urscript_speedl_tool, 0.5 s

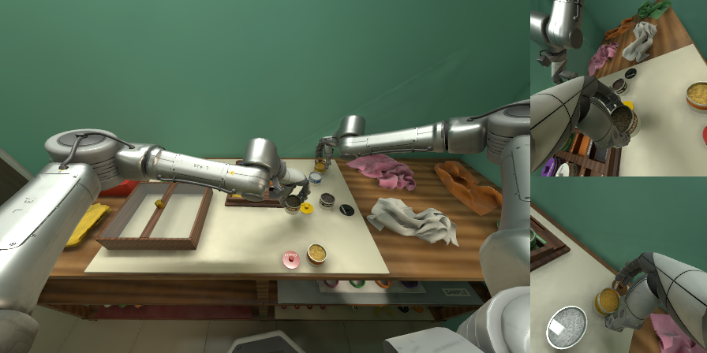R 261 482 649, 0 100 0, -10 0 99, 71, tips 11 7 134, 26 95 135, 7 95 135, -11 43 71. L 92 454 384, 0 100 0, -89 0 -46, 46, tips 13 -19 134, 26 -82 136, 6 -81 135, -11 -47 60. Base. Camera 566, 0 67 74, 100 0 0

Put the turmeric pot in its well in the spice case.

speedl(in_tool([0.000, 0.000, 0.000, 0.00, 0.00, 0.00]), a=5) # right
rq_move(79) # right
set_thumb([0.000, 0.000, 0.000]) # right
set_index([0.000, 0.000, 0.000]) # right
set_middle([0.000, 0.000, 0.000]) # right
set_ring([0.000, 0.000, 0.000]) # right
speedl(in_tool([-0.209, 0.086, -0.027, 0.00, 0.00, -0.21]), a=5) # left
rq_move(176) # left
set_thumb([0.000, 0.000, 0.000]) # left
set_index([0.000, 0.000, 0.000]) # left
set_middle([0.000, 0.000, 0.000]) # left
set_ring([0.000, 0.000, 0.000]) # left
set_base([0.000, 0.000, 0.000])
